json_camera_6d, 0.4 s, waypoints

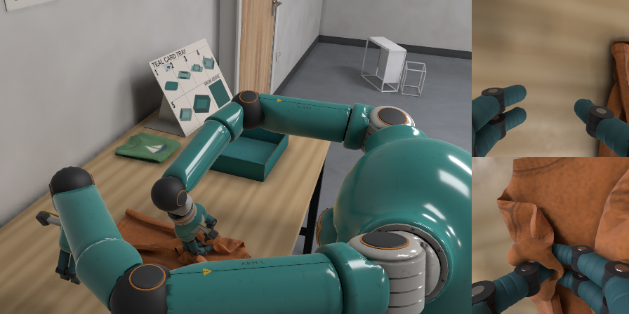R -71 209 1084, 28 57 77, -54 76 -37, 0, tips 0 -5 141, 12 7 144, -12 8 145. L -317 220 919, -15 72 68, 29 -63 72, 43, tips 0 31 146, 12 -30 147, -12 -30 147. Base. Camera 1548, 3 -87 -48
{"right": {"position": [-0.071, 0.209, 1.084], "rotation": [0.795, 0.314, -0.519, -0.538, 0.759, -0.365], "gripper": 0.000, "thumb": [0.000, -0.005, 0.141], "index": [0.012, 0.007, 0.144], "middle": [-0.012, 0.008, 0.145]}, "left": {"position": [-0.317, 0.220, 0.919], "rotation": [-0.945, -0.308, 0.114, 0.291, -0.626, 0.724], "gripper": 0.043, "thumb": [0.000, 0.031, 0.146], "index": [0.012, -0.030, 0.147], "middle": [-0.012, -0.030, 0.147]}, "base": [0.000, 0.000, 0.000]}

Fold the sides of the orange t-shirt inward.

{"right": {"position": [-0.077, 0.219, 1.076], "rotation": [0.795, 0.318, -0.516, -0.545, 0.748, -0.378], "gripper": 0.000, "thumb": [0.000, 0.012, 0.131], "index": [0.012, -0.008, 0.136], "middle": [-0.012, -0.009, 0.137]}, "left": {"position": [-0.316, 0.220, 0.919], "rotation": [-0.945, -0.308, 0.114, 0.291, -0.626, 0.723], "gripper": 0.043, "thumb": [0.000, 0.031, 0.146], "index": [0.012, -0.030, 0.147], "middle": [-0.012, -0.030, 0.147]}, "base": [0.000, 0.000, 0.000]}
